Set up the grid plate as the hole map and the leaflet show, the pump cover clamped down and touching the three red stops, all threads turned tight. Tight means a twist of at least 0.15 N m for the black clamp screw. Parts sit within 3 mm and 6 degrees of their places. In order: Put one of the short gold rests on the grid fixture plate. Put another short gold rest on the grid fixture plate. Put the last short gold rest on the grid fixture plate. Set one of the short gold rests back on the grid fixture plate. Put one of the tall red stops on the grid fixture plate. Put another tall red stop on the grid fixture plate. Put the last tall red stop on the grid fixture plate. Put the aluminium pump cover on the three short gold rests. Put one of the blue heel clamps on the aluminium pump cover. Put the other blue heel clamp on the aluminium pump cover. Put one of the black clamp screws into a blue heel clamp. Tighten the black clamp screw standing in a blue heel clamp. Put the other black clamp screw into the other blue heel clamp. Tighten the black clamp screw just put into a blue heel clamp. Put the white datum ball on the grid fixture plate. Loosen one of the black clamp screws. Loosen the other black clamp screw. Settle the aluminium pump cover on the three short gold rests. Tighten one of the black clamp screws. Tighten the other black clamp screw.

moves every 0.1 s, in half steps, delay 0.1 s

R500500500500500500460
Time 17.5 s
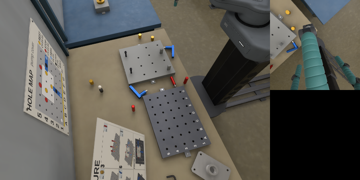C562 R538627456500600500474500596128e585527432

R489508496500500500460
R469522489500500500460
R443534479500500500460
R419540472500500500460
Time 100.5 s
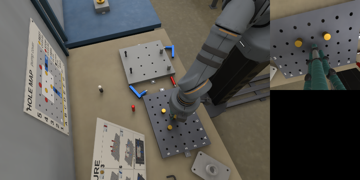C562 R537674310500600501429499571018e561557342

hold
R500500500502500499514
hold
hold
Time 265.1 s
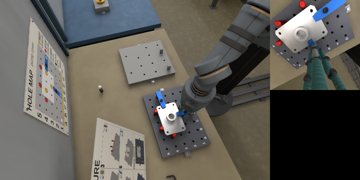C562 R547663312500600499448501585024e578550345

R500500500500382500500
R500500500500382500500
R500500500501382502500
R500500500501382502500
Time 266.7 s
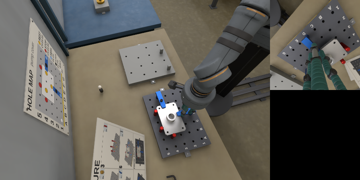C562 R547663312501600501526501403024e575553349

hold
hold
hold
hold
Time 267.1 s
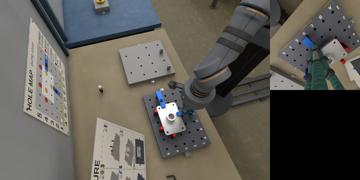C562 R547663312501600501526501403012e575553349

hold
hold
hold
hold
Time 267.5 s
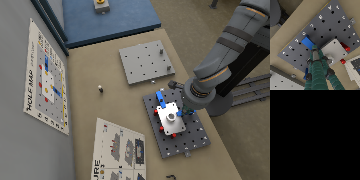C562 R546663312501600501526501403011e575553349

hold
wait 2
R500500500498508501500
R500500500500550500500
R500500500500594500500
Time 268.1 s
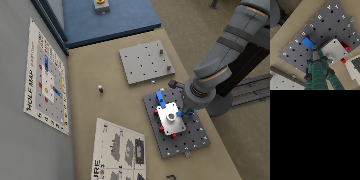C562 R547663312500600500519500402011e575553349

R502500499500614500500
R500500500500618500500
R500500500499618498500
R500500500499618498500
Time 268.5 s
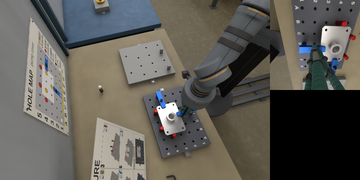C562 R547663312500600500440500420011e576552348

R500500500499618498500
R502500499500618500500
R502500499500620500500
R500500500499620498500
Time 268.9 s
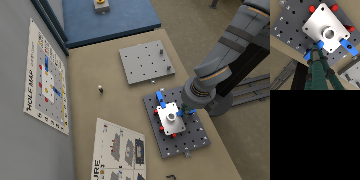C562 R547663312500600500400500496011e576552346

R500500500499618498500
R500500500499618498500
R500500500500618500500
R500500500500618500500
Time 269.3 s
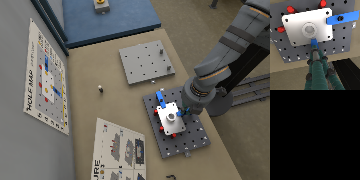C562 R547663312500600499434500575011e578551345

R500500500500618500500
R500500500499618498500
R500500500499618498500
R500500500500620500500
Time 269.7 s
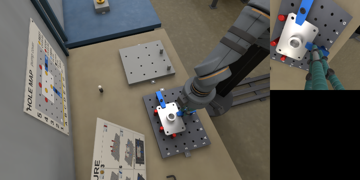C562 R547663312500600499516501599011e579551343

R500500500500618500500e505500496
R500500500500618500500
R500500500500618500500
R500500500500618500500
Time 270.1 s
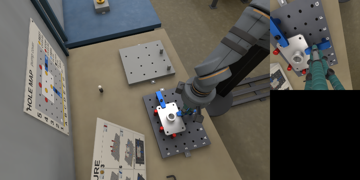C562 R547663312500600500587500550011e580551342

R500500500500618500500
R500500500500618500500
R500500500500620500500
R500500500500612500500
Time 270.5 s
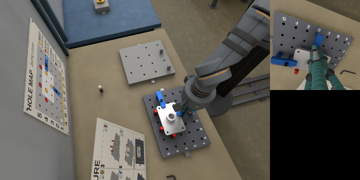C562 R547663312499600500593501464011e582552341

R500500500500568500500
R500500500500524500500
hold
hold
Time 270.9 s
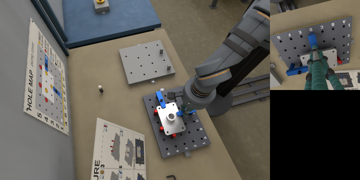C562 R547663312500600501571501429011e583553340

R500500500500500500513
R500498500500492500500
R500498500500450500500
R500498500500406500500
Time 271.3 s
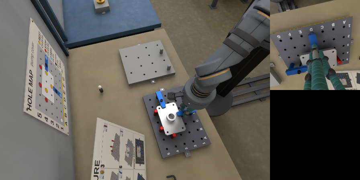C562 R547663312499600501575501434021e583553340

R500498500500386500500
R500498500500382500500
R500500500500382500500
R500502500500382500500
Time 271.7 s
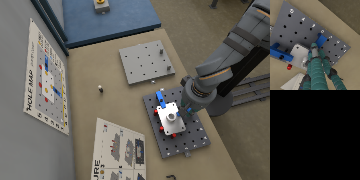C562 R547663312499600500599501512024e582551341

R500500500500382500500
R500500500500382500500
R500500500500382500500
R500500500500382500500
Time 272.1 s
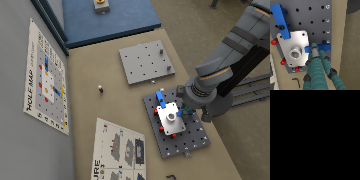C562 R547663312499600500554501584024e580551342

R500500500500382500500
R500500500502382499500
R500500500502382499500
R500500500500382500500
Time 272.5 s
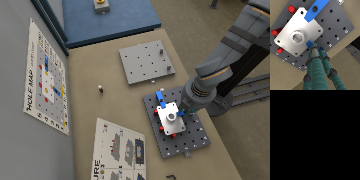C562 R547663312499600500469500595024e579551344

R500500500499382498500
R500500500500380500500
R500500500500380500500
R500500500500382500500
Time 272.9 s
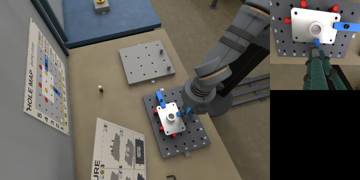C562 R547663312500600500406500535024e577551346

R500500500500382500500
R500500500500382500500
R500500500500382500500
R500500500500382500500
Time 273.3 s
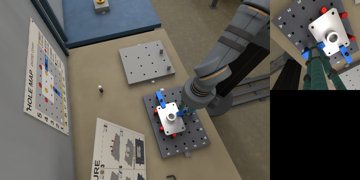C562 R547663312500600500413500450024e576552347

R500502500500382500500
R500502500500382500500
R500502500501380502500
R500502500501388502500
